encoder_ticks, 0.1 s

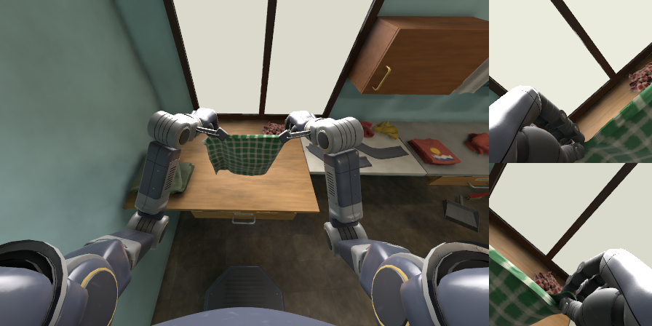R joints 23 35 -30 116 14 -88 11, 543 -160 1172, 34 5 -94, 93 13 34, 0, tips 18 51 122, 22 66 125, 3 60 125, -13 59 122, -28 61 109. L joints 18 39 -33 112 13 -86 15, 554 109 1173, 33 -7 -94, -92 20 -34, 0, tips 16 -41 125, 22 -53 127, 6 -51 125, -13 -47 122, -28 -49 109. Torso joints 712. Base. Head 0 52. Camera 109 0 1566, 61 0 -79, 0 -100 0
2309,2449,1707,3363,2203,1051,2171,0,18,51,122,22,66,125,3,60,125,-13,59,122,-28,61,109,2252,2489,1668,3317,2200,1068,2216,0,16,-41,125,22,-53,127,6,-51,125,-13,-47,122,-28,-49,109,712,0,0,2048,2049,2639

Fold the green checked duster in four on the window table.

2309,2449,1707,3363,2203,1051,2171,0,20,79,104,21,50,119,4,49,120,-13,59,122,-28,61,109,2253,2489,1669,3318,2200,1068,2215,0,20,-78,104,19,-30,115,5,-40,120,-13,-47,122,-28,-50,109,712,0,0,2048,2049,2639
